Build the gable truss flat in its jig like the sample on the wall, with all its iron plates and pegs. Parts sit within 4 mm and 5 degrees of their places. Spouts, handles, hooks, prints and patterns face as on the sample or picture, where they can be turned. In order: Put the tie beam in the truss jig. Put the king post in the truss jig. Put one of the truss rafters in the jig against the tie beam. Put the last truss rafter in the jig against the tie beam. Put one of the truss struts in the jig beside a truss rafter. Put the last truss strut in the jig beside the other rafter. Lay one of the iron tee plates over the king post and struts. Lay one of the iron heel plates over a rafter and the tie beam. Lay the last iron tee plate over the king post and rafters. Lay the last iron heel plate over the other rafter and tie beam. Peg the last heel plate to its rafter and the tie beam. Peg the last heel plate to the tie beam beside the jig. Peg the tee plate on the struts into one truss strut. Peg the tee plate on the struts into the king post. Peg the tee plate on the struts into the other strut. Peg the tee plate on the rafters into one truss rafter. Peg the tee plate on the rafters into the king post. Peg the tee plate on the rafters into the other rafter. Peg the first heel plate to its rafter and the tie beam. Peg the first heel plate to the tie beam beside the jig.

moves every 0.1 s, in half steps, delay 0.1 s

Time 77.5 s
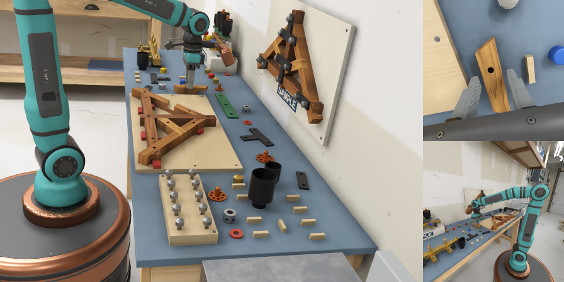C526 R492629633500600500482500598039

R498508499
hold
hold
R498498499500500500461
hold
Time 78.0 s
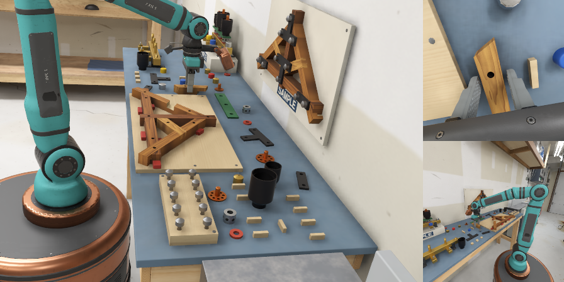C526 R492632633500600500482500598036

hold
hold
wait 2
R501484498
R499470496500498500500
R494446485500492500500
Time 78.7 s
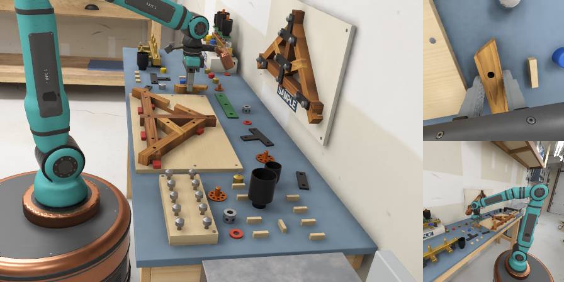C526 R492631633500600500482500598028

R490432469500484500500
R486432444500474500500
R482444424500466500500
R478462412500460500500
R475472407498456499500
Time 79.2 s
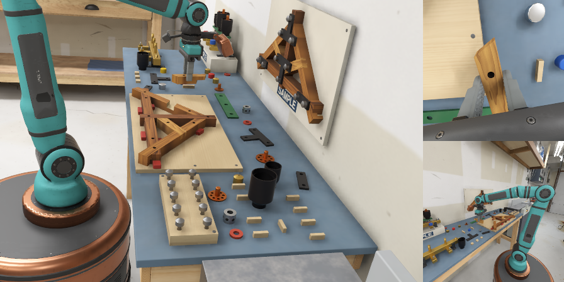C526 R490618623500600501465499594028

R476482405498454499500
R476484405498454499500
R478486405500456500500
R478486405500456500500
R476486405498456499500
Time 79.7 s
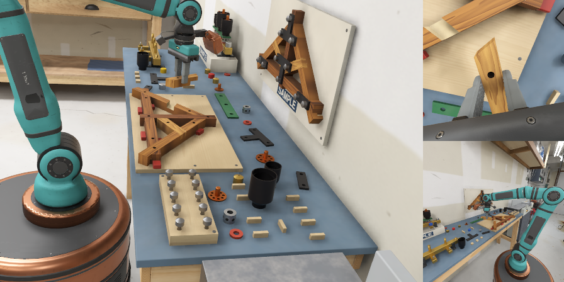C526 R485614601500600501434499575028

R475486407498456499500
R475486407498456499500
R476488405498456499500
R478496405498456499500
R476508409497456501500
